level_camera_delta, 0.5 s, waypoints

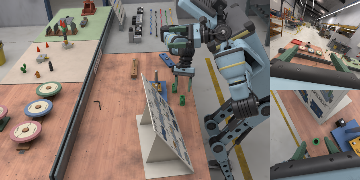R 205 904 1394, -13 92 -38, -95 0 33, 62. L 119 501 1173, -99 7 16, 14 -16 98, 110. Base. Camera 1013, -4 54 84, 100 7 0

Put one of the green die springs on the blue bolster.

R501525500500497500500 L500500500 B500500500
